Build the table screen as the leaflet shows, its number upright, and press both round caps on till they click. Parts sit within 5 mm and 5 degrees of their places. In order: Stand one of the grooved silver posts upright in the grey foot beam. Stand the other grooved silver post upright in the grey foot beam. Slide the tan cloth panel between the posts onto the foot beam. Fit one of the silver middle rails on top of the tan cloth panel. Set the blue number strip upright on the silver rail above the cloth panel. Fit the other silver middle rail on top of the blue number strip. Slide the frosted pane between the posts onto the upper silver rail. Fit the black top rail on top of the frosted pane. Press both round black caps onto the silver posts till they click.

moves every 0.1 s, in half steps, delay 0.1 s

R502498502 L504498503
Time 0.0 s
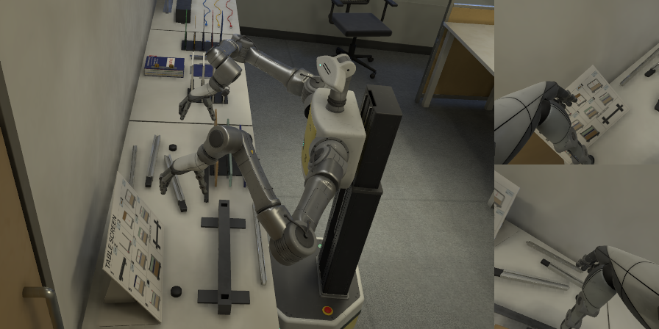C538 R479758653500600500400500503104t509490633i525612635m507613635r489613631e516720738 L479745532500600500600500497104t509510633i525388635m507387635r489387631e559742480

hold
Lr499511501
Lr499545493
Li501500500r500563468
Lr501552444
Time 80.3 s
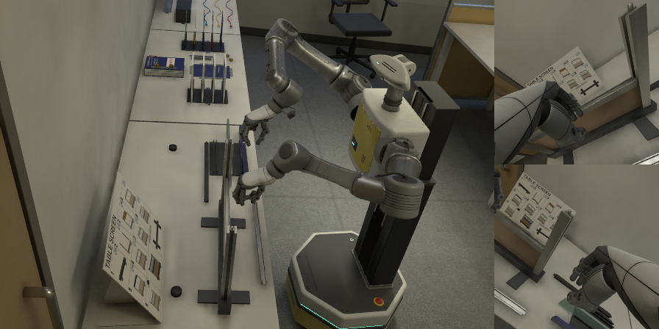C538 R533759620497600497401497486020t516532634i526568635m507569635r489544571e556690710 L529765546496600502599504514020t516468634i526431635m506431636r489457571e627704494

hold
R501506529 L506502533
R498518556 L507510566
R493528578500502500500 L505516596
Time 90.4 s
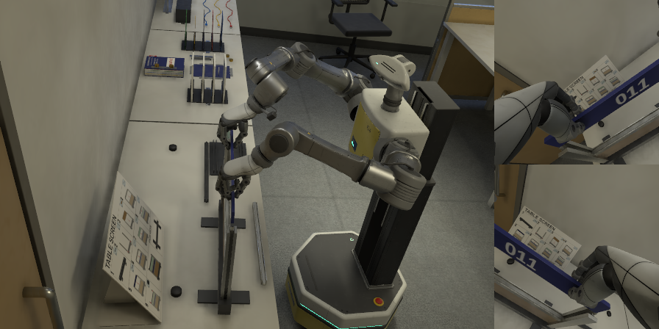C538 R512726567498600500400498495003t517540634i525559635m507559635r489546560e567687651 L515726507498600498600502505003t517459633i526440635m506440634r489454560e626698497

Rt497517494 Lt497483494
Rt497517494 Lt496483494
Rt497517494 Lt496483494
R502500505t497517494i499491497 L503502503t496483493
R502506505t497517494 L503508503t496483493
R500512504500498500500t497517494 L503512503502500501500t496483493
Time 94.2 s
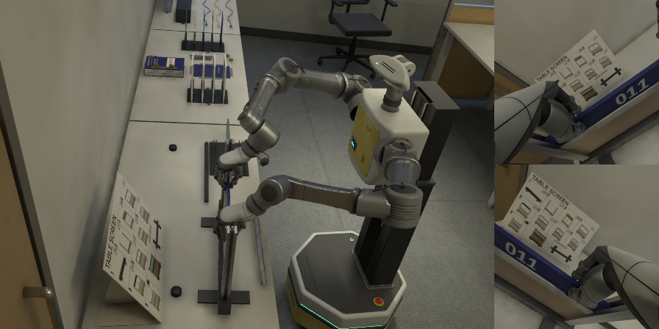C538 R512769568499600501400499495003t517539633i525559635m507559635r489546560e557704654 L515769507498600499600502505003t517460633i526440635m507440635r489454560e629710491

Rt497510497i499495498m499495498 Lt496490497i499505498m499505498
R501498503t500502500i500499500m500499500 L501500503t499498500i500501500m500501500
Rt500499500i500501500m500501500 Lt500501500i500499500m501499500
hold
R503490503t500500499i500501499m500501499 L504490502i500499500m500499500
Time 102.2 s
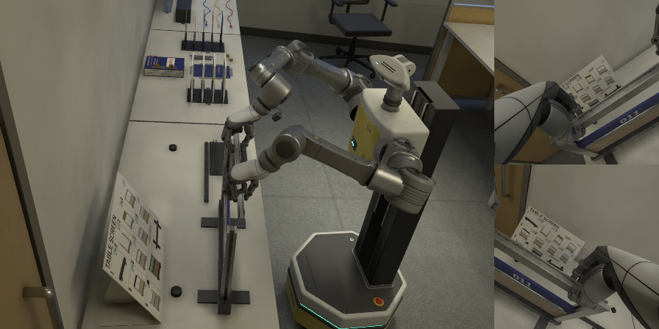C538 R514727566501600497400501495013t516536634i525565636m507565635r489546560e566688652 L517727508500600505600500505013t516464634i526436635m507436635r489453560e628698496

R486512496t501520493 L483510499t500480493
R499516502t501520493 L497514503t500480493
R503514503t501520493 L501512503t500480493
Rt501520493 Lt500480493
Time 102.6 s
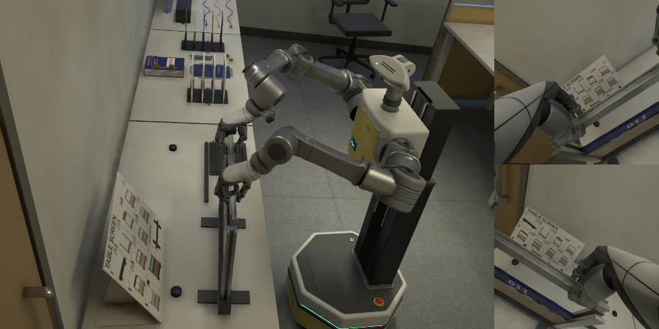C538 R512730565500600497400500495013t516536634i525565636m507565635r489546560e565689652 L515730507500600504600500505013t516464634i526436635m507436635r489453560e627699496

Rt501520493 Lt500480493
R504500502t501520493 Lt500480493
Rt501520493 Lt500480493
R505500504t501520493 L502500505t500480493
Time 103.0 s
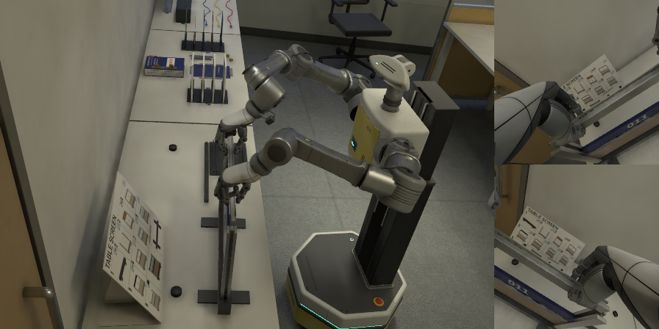C538 R512730565500600497400500495013t516536634i525565636m507565635r489546560e565690651 L515731507500600504600500505013t516465634i526436635m507436635r489453560e627700496

R505506504499502502500t501520493i499490496 L502504505t500480493
R502512505t501520493 L502508505497502501500t500480493
R503514503t501520493 L502512505t500480493
R503518503t501520493i498491497 L502518505t500480493
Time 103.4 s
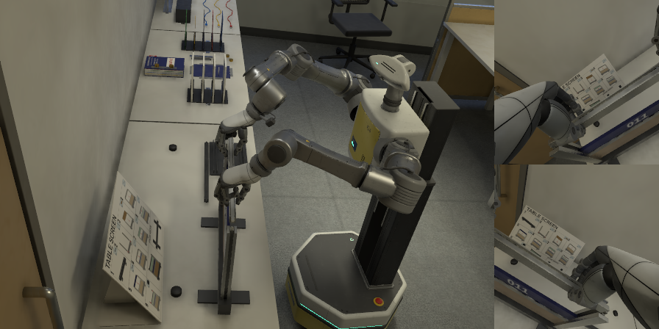C538 R512733566499600497400499496013t516536634i526565635m507565635r489546560e565690652 L515733507499600503600501504013t516465634i526436635m507436635r489453560e627700495

R503520503t501520493 L502520505t500480493
R503520503t501520493 L503520503t500480493
R504518502t501520493 L501518503t500480493
R504514502t501520493 L501512503t500480493
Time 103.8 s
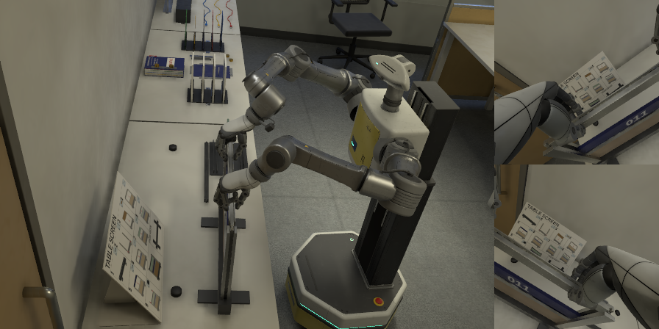C538 R512738566499600497400499496013t516537634i526565635m507565635r489546560e563692653 L515738507499600503600501504013t516465634i526436635m507436635r489453560e627702495

Rt501520493 L503504503t500480493
Rt501520493 Lt500480493
Rt501520493 Lt500480493
Rt501520493 Lt500480493
R501514503t501520493 L502512505t500480493
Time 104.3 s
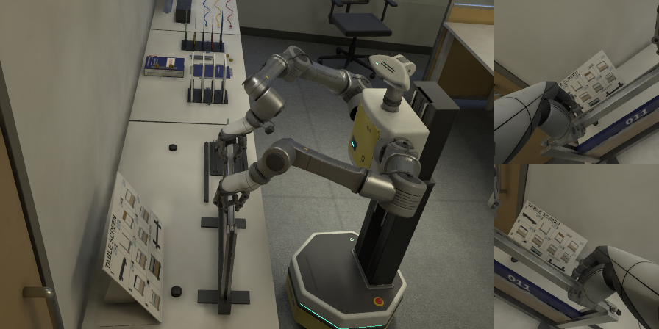C538 R512739565499600497400499496013t516537634i526565635m507565635r489546560e563692653 L515739507499600503600501504013t516465634i526436635m507436635r489453560e628702494

R501542503t501520493 L500542504t499480493e499508497
R501566503t501520493 L501568503t499480493
R502578501t501520493 L501580503t499480493
R504574502t501520493 L503574503t499480493
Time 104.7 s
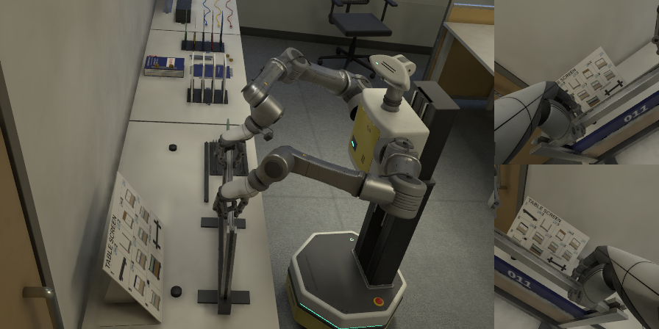C538 R512749566499600497400499496013t516537634i526565635m507565635r489546560e560697654 L514749507499600503600501504013t516465634i526436635m507436635r489453560e628705493

R504556502t501520493 L503556503t499480493
R503536503t501520493 L503536503t499480493
R503524503t501520493 L505524504t499480493
R503514503t501520493 L503514503t499480493
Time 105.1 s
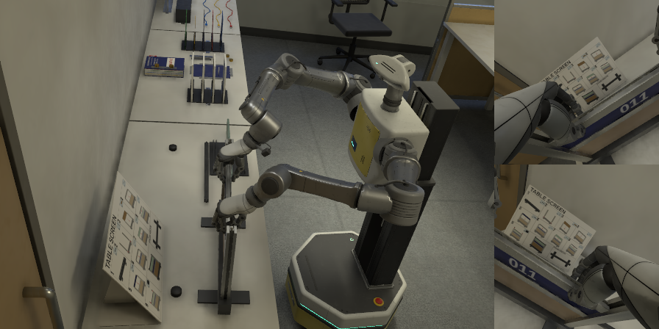C538 R512761565499600497400499496013t516537634i526565635m507565635r489546560e558701654 L514761507499600503600501504013t516465634i526436635m507436635r489453560e629709492

Rt501520493 Lt499480493
Rt501520493 Lt499480493
Rt501520493 Lt499480493
Rt501520493 Lt499480493
R502500501t500510497i499495499m499495498 Lt499490497i499505498m500505498
R502502501t500499500i500499500m500499500 L503500503t500501500i500501500m500501500
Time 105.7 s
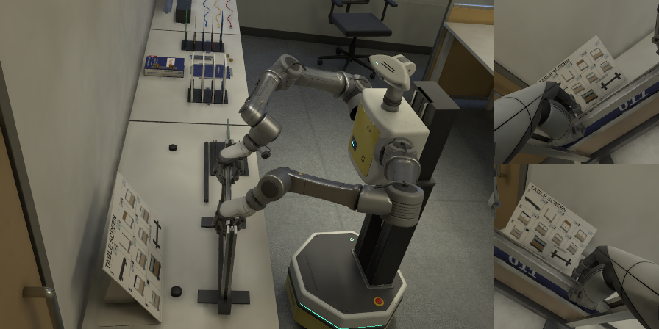C538 R512762565499600497400499496013t516536634i526566635m507566635r489546560e558701654 L515762507499600503600501504013t516465634i526436635m507435635r489453560e629709492

Ri500501500m500501500 Li500499500m500499500
R503500503 L501498503
R503486503t500501500i500502500m500502500 L501486503t500500499i500499500m500499500
R501462503t500499500 L501462503t500501500i500499500m500499500
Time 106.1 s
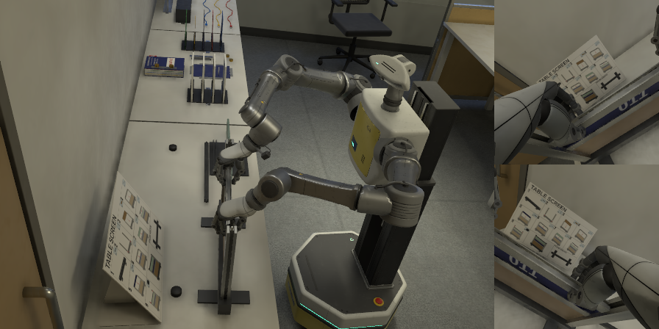C538 R512762565499600497400499496017t516534634i526567636m507567636r489546560e558701654 L514762507499600503600501504017t516467634i526434636m507434635r489453560e628709492

R500444504t500498500i500503500m500503500 L504450506t500502500i500497500m500497500
R496436509497500501500m500502500 L510454513r500500501e500482506
R482436516t500498500i500501500r500498505 L515468530i500497500r500502505
R465440531498500499500r500497507 L524482556m500499500r500503507
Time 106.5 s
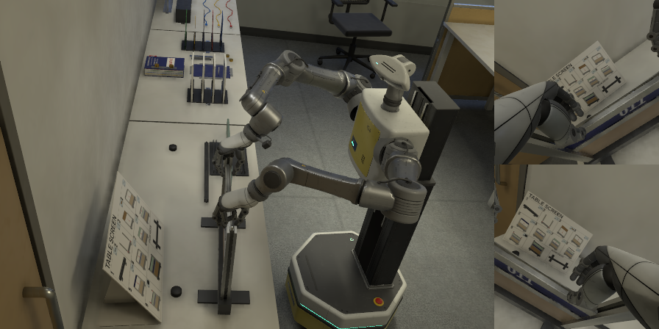C538 R510749567499600496400499496021t516532634i526570636m507570636r489546561e560696655 L516753510499600503600501504021t515469634i526431636m507431635r489454562e630705493

R453454545r500497507 L532496579i499499500m500499500r500502507
R447466558498500499500r500499506 L538504596r500501506
R450478568 L538510605501498498500
R452488573498498499500r500501503 L535514608
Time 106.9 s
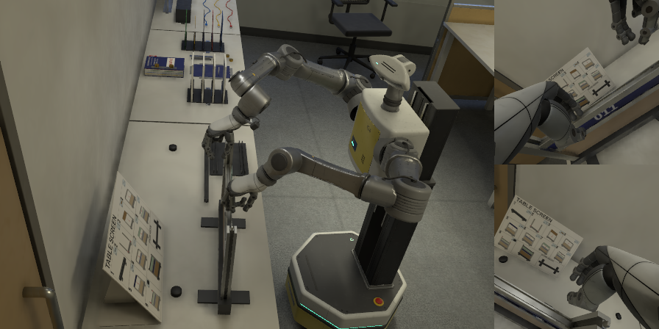C538 R499742578500600495400500496022t515532634i526569636m507570636r489543570e557695664 L523754529499600503600501505022t515469634i525430636m507430635r489457570e631705492

R457498577 L531518611e470492514
R462504580498500499500 L528522609499500497500
R469510584 L525522610
R473512589498500499500 L521522611
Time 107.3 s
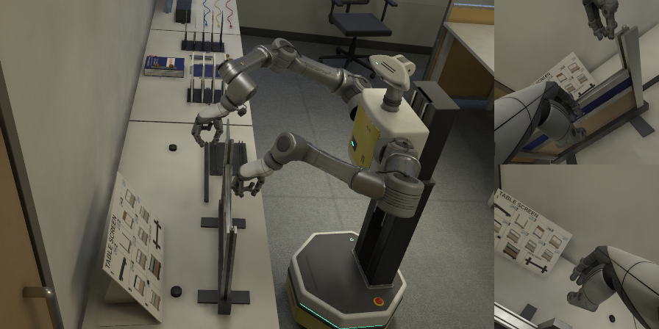C538 R490743595500600494400500495022t515532634i526569636m507570636r489544571e552696680 L529759553500600502600500506022t515469634i525430636m507430635r489457571e624703495

R478518593 L517524609
R483520597499500497500 L514526610r500500501e425498538
R488526601 L510526611501500498500e419496548
R493528604498500499500 L505526611
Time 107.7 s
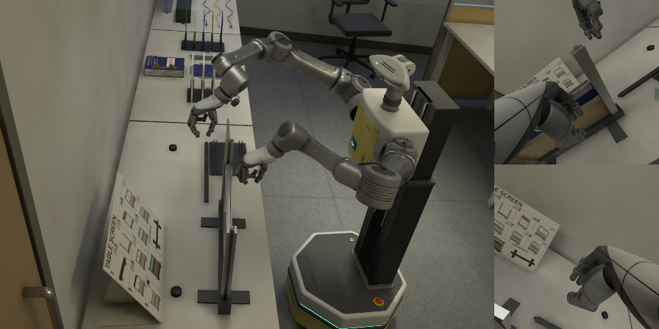C538 R486748615501600493400501495022t515532634i526569636m507570636r489544571e550697699 L532764576501600502600499506022t515469634i525430636m507430635r489457571e609703503

R499532606 L503528610
R504534608499498497500 L501528607
R509536608e517516594 L497528601498500499500e419508574
R514538606499500497500 L494528597e423508578
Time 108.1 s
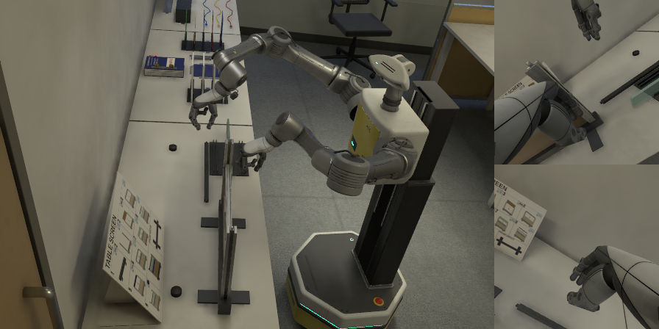C538 R486756638502600492400501494022t515532634i526569636m507570636r489544571e553701721 L531771599501600502600498506022t515469634i525430636m507430635r489457572e590704517

R519538604 L491526594e431512577
R522542603 L489526589e437518578
R524542602 L486526585501500498500e444520576
R528544599499500497500 L484528580e450522577
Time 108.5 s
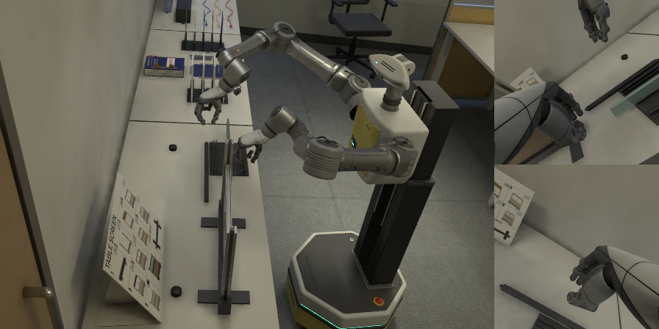C538 R490765661502600491400502494022t515532634i526569636m507570636r489544571e561704741 L528777619503600501600497506022t515469634i525430636m507430635r489457572e577707535

R531544596 L483526577
R536544595 L480526574
R536546594 L479528569
R537548592499498497500 L477528564500498500500
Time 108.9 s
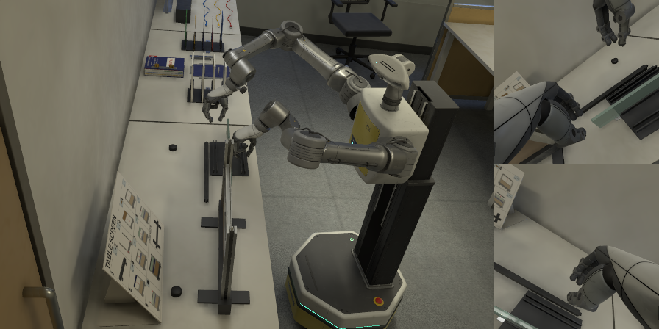C538 R497775682503599490400502494022t515532634i526569636m507570636r489544571e572709758 L524784636503600501600497506022t515469634i525430636m507430635r489457572e568712551

R541550589 L474530561e476524568
R541554587 L473532558
R542556581 L476532553
R542562574 L476536546
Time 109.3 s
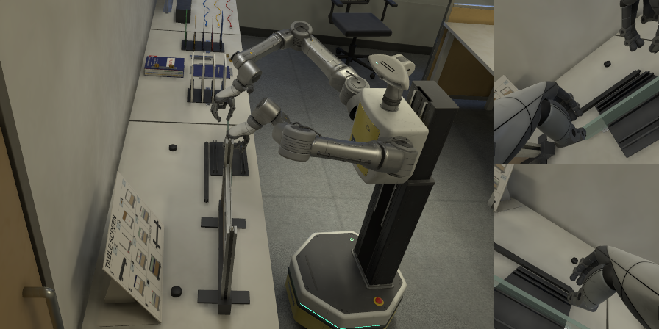C538 R505787701504599490400503493022t515532634i526569636m507570636r489544571e586713771 L518791649504600500600496507022t515469634i525430636m507430635r489457572e563718565

R535560556498500499500 L480540533
R521556533e512512512 L489542517500500500500
R510544513 L496536505
R504522502 L499522497
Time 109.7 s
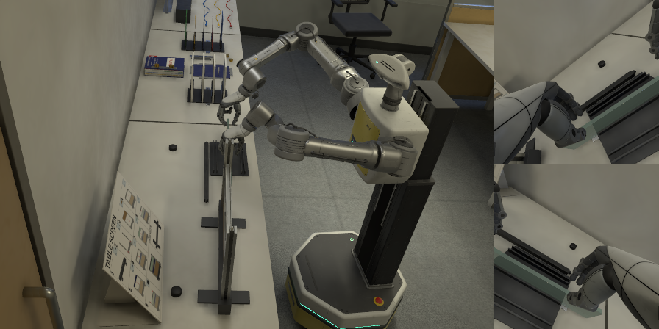C538 R510800710504599489400503493022t515532634i526569636m507570636r489544571e591716775 L514800654505600500600496507022t515469634i525430636m507430635r489457572e561724571

R503508499 L501508498
hold
hold
hold
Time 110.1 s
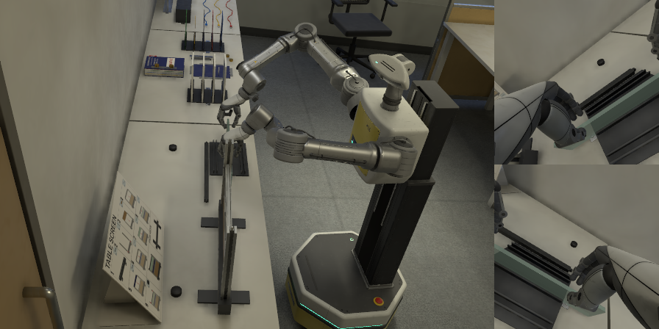C538 R510801710504599489400503493022t515532634i526569636m507570636r489544571e590716775 L514801654504600500600496507022t515469634i525430636m507430635r489457572e561725571

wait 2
R503498497 L503498497
R504496495 L504498495
L502498494
hold
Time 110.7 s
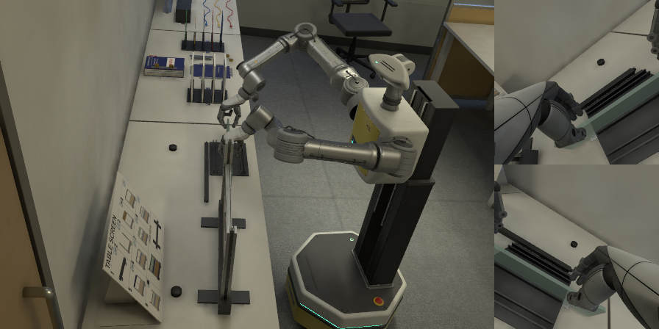C538 R510801710504599489400503493022t515532634i526569636m507570636r489544571e590716775 L514801653504600500600496507022t515469634i525430636m507430635r489457572e561725571

hold
hold
R502514496501500498500 L503512497502500501500
R500532494t500502500i500497500m500497500 L502528494t500499500i500502500m500502500e498520499
R500542494t501505500i500494500m500494500 L502540494t501496501i500505500m500505500e497528501
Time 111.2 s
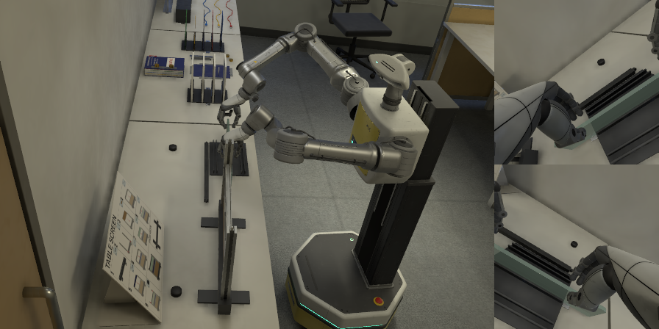C538 R510803709505599489400504493021t515532634i526569636m507570636r489544571e588718774 L515803653504600501600496507022t515469634i525430636m507430635r489457572e561727570

R501542498i500494500m500494500 L502542496t501493501i500505500m500505500e497530507
R503532499t501504500i500494499m500494499 L503532499t501496500i500506500m500505500e498526506
R503518497t501504500 L504520500t501495500i500505500m500505500e499514502
R504508500t500501500i500499500m500499500 Lt501494498i500503499m500503499r500500499
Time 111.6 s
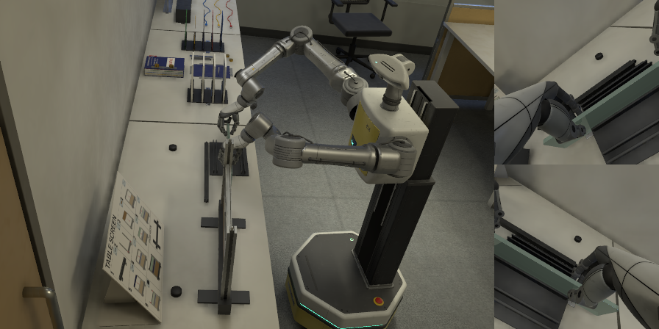C538 R510811709505599489400504493009t516537634i526562635m507562635r489544571e586721773 L514811653504600501600496507010t516463634i525437636m507436635r489457572e561732571

Rt500506498i499497499m499497499r500500499 L503500499t500499500i500502500m500501500
Rt501513495i498493498m499493497r500500497 Lt500498499m500502499
Rt502519492i498490496m499490495 Lt501492497i499506498m499505498r500500499
Rt501518493r500500497 Lt501484494i498509496m499508496r500500497
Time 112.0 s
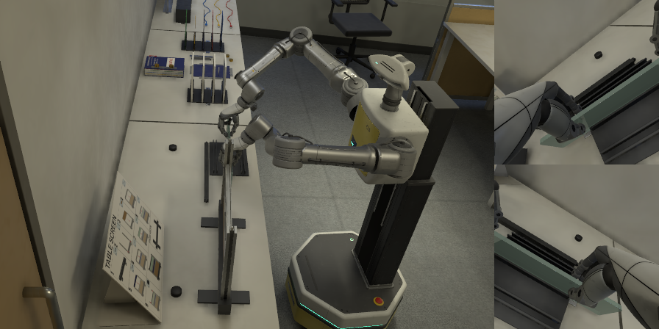C538 R510812709505599489400504493004t517540633i525560635m507561635r489544569e586721773 L514812653504600501600496507006t517461634i526439636m507438635r489457571e561732571

Rt501517494i498490497r500500497 Lt502480493i498511496m499510496
Rt501517494r500500497 Lt502481493i498510496r500500497
Rt501517494r500500497 Lt501481493m500509496r500500497
Rt501517494r500501497 Lt501481493r500500497
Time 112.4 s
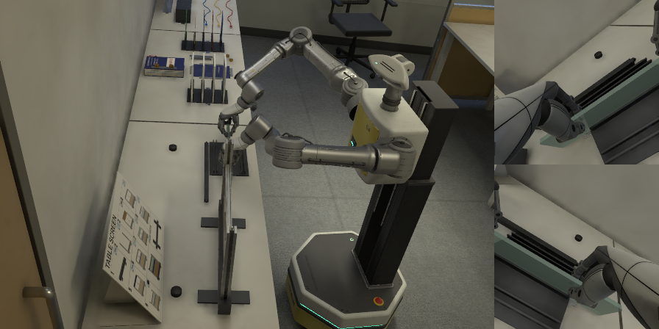C538 R510812709505599489400504493003t517540633i525560635m507560635r489544566e586721773 L514812653504600501600496507003t517459634i525440635m506440635r489457567e561732571

Rt501517494r500501497 Lt501481493r500499497
Rt501517494r500501497 Lt501481493r500499497
R503494499t500517493 L503494497t501481493r500499497
R503478499t500517493i498490496r500501498 L503478497t501481493r500499497
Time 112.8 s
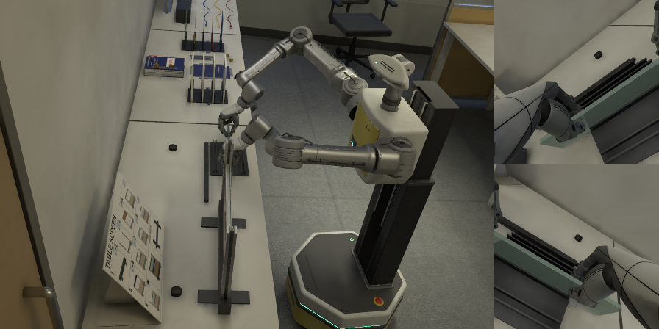C538 R510812709505599489400504493003t517540633i525560635m507560635r489545562e586721773 L514812653504600501600496507003t517459634i525440635m507440635r489456563e561732571

R503460497t500517493 L502460496t501482493
R504448495t500517494r500501499 L504446495t501482493r500499499
R507440490t500517494 L507442490t501482493r500499499
R515428476t500517494e508472497 L515428476t501482493e507452473
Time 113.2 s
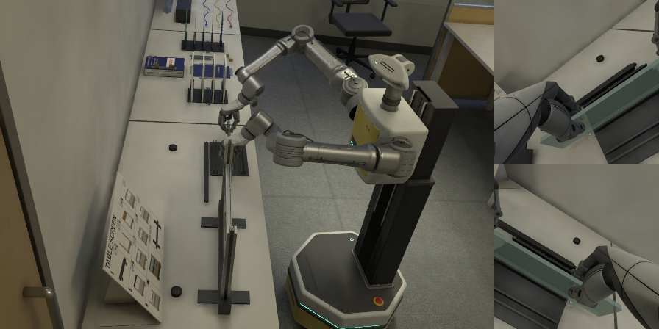C538 R510804709505599489400504493003t517540633i525560635m507560635r489546560e589718774 L515804653504600501600496507003t517459634i525440635m507440635r489454561e561726569

R525416456t500517493 L523416456t501482493e516440452
R533414438t500517493 L531414437t501482493e522440438
R536418426t500517493 L536420426t501482493e529444427
R534422419t499517494 L534424419t501482493e535448422
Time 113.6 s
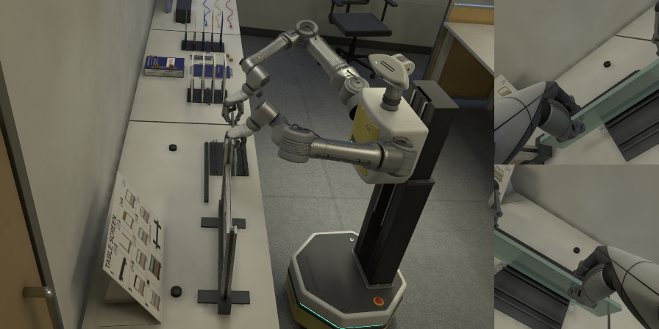C538 R516787698505599489400504493003t517540633i525560635m507560635r489546560e589711772 L520787642503600501600497507003t517459634i525440635m507440635r489454560e566713555

R533428416t499517494 L531428416t501482493e541454419
R530432413t499517494 L528430412t501482493e548456418
R527434410t499517494 L527432410t501482493e554458419
R526436407t499517494 L524434406t500482493e558464418
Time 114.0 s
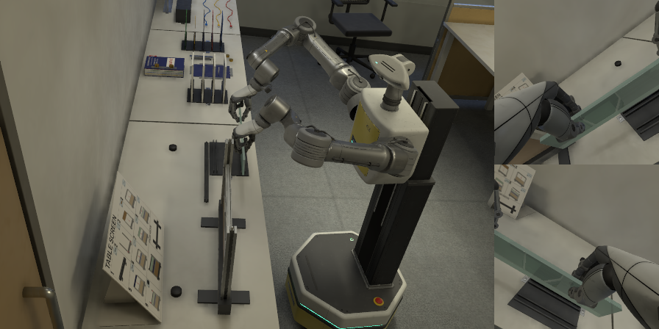C538 R522772680505599489400504493003t517540633i525560635m507560635r489546560e581704764 L526772624503600501600497507003t517459634i525440635m507440635r489454560e577703537

R523436405t499517493 L523436405t500482493e564468421
R518438406t499517493 L519438404t500482493e569472423
R517440403t499517494 L517440403t500482493e572478426
R515440402t498517494 L513442401t500482493m499510495e572484433
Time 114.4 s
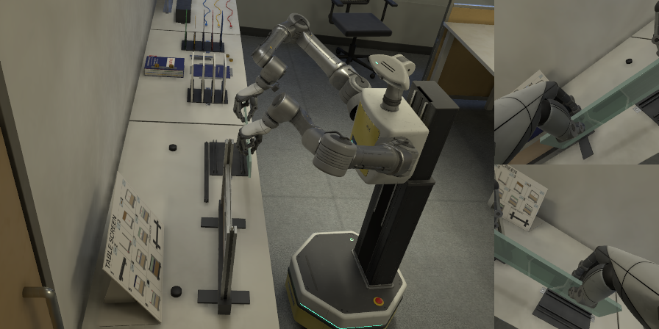C538 R526759660505599489400504493003t517540633i525560635m507560635r489546560e571697749 L530759604503600502600497507003t517459634i525440635m507440635r489454560e592697520

R513442401500502500500t498517494 L510442400t500482493e575488436
R509444402t498517494 L507442401500502500500t500482493e574492444
R504444402t498517494 L504444402t500482493e570494452
R502446403t498517494 L500446402t500482493e565496460
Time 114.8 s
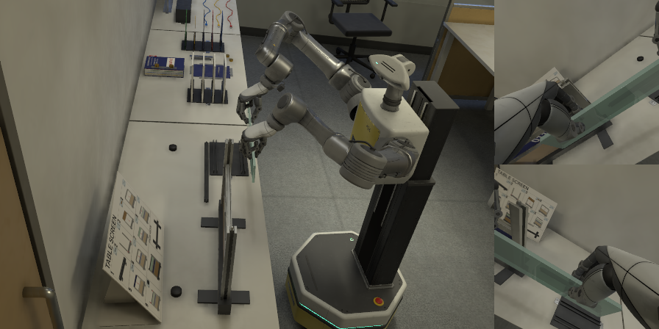C538 R528747638505599489400505494003t517540634i525560635m507560635r489546560e563689729 L532747582503600502600496506003t517459634i525440635m508440635r489454560e609695507

R498448402t498517494 L496446401t500482493
R496450403t498517494 L496448403t500482493
R492450401t498517494 L492448401t500482493
R489450402t497517494 L487450401t500482493
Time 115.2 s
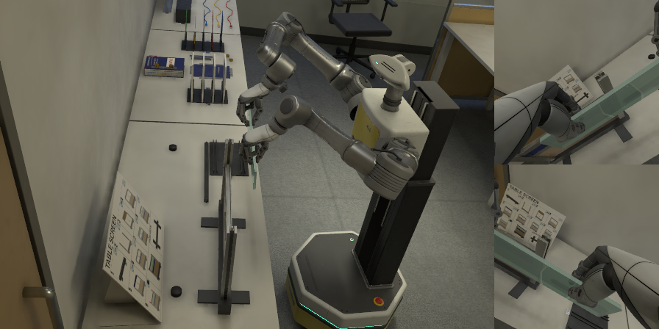C538 R527736616505599490400505494003t517540634i525560635m507560635r489546560e559683708 L531736560504600502600496506003t517459634i525440635m508440635r489454560e622695500

R485452402t497517494 L485450402t500482493
R480452403t497517494m500492497 L481452401t500482493e520498493
R478454404t497517494 L478454404t500482493
R475456405t497517493 L473454404t500482493
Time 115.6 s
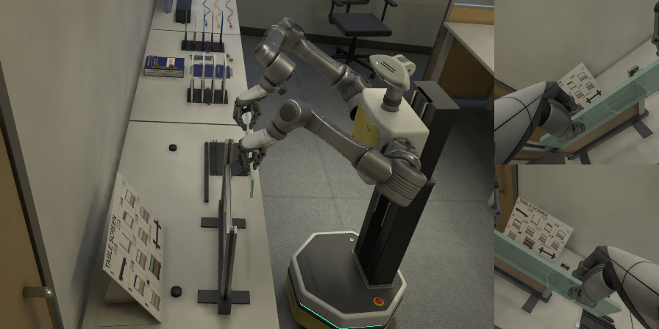C538 R523726594506599490400505494003t517540634i525560635m507560635r489546560e560681685 L526726538504600502600496506003t517459634i525440635m508440635r489454560e627695498

R471460405t497517493m499492496 L471456403t500482493
R466462405499502502500t497517494 L466462405498500499500t500482493
R464466411t497517494 L466468412t500482493
R468478432t497516494 L469478430t500482493
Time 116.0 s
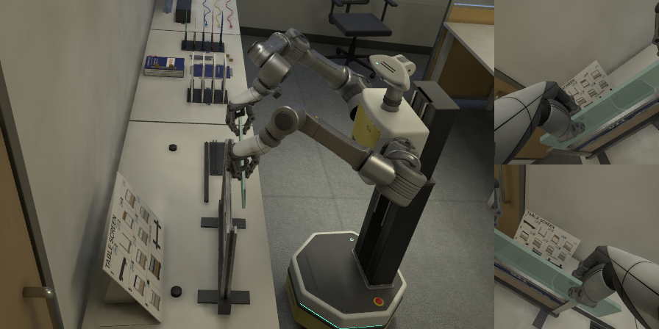C538 R517718573507599490400506495003t517540634i525560635m507560635r489546560e566684658 L519718517505600502600495505003t517459634i525440635m508440635r489454560e623696499

R476494455t497517494 L478492454t500482493e476500510
R486512481t496517494 L488510482t500482493e490502504
R496524500t496517494 L498520499t500482493i499509497
R501516507t496517494 L502516505t500482493
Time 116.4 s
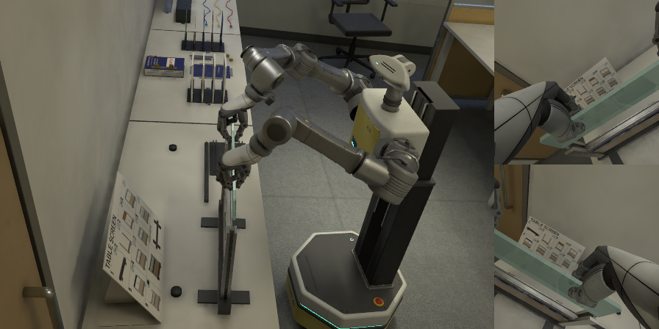C538 R512718563506599490400505495003t517540634i525560635m507560635r489546560e568688649 L515718507505600502600495505003t517459634i525440635m508440635r489454560e621696500

R502504505497500501500t496517494 L503504503499500502500t500482494
Rt496517494 Lt500482493
Rt496517494 Lt500482493
Rt496517493 Lt500482493
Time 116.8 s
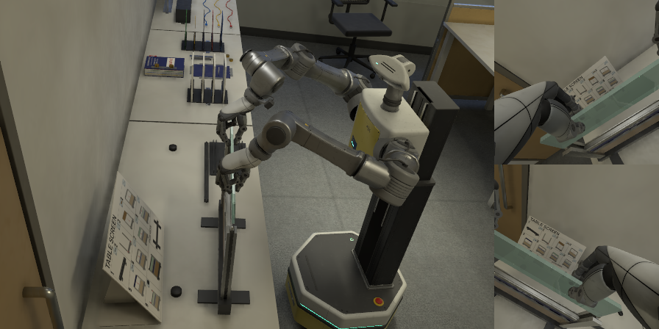C538 R512720563505599489400505495003t517540634i525560635m507560635r489546560e567688650 L515720507504600501600496505003t517459634i526440635m508440635r489454560e622697499

Rt496516493 L502496505t500482493
R501498507t496516494 L501496507t500482493
R502498510t495516494 L502496510t500482493
R504496510t495516494 L502494510t500482493
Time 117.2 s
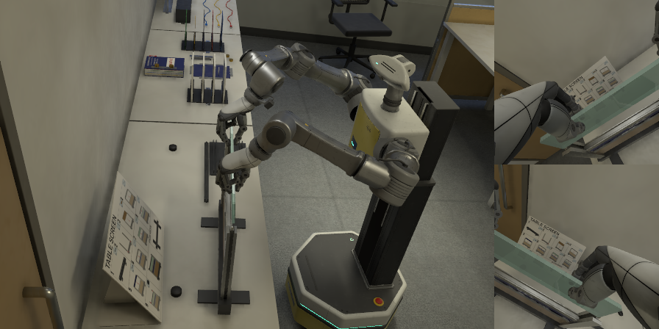C538 R512720564505599489400505495003t517540633i525559635m507560635r489546560e567688651 L515720508504600501600496505003t517459634i526440635m508440635r489454560e622697499

Rt496518494i499490496m499491496 Lt500482493
Rt495518494 L503496503t500482493
Rt495518494i498490496 Lt500482493
Rt495518493 Lt500482493
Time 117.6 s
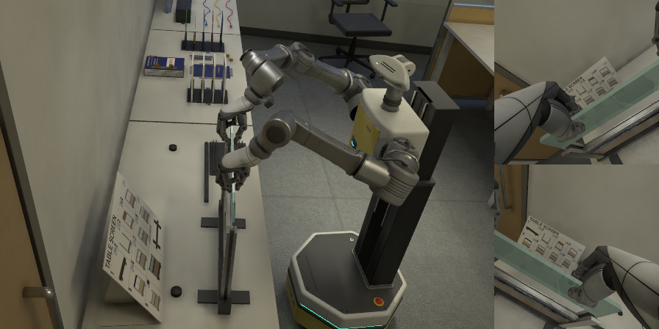C538 R512720564505599489400505495003t517540634i526559635m506559635r489546560e566688652 L515720508504600501600496505003t517459634i526440635m508440635r489454560e622697499

R501500503t495518493 L501500503t500482493
R501506503t495518493 L501504503t500482493
R499510502t495518493 L499510502t500482493
R499512502502500501500t495518493 L499512502502500501500t500482493
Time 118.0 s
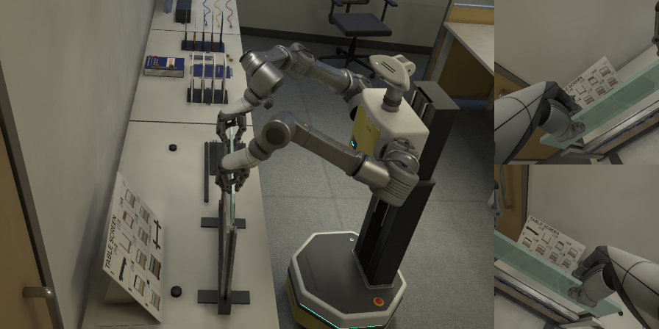C538 R511722564505599489400505495003t517540634i525559635m506559635r489546560e566688651 L514722508504600501600496505003t517459634i526440635m508440635r489454560e622697499

R501514503t495518493 L501514503t500482493
R503518503t495518493 L503518503t500483493
R505520504t495518493m500491495 L503520503t500483493
R503522503t494518493 L503520503t500482493
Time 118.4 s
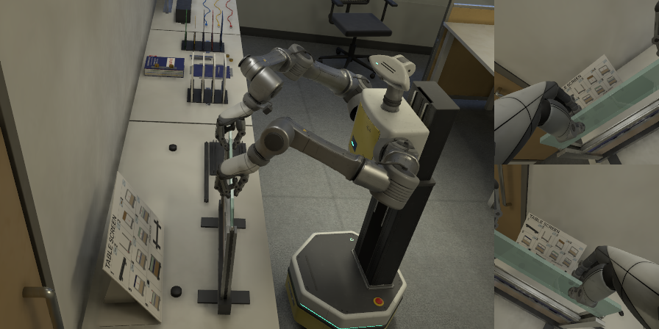C538 R511726564505599490400504495003t517540634i525559635m507559635r489546560e565690652 L514726508504600502600496505003t517459634i526440635m508440635r489454560e622699498

R503516503t494518493 L503514503t500482493
Rt494518493 L503504503t500482493
Rt494518493 Lt500482493
Rt494518493 Lt500482494
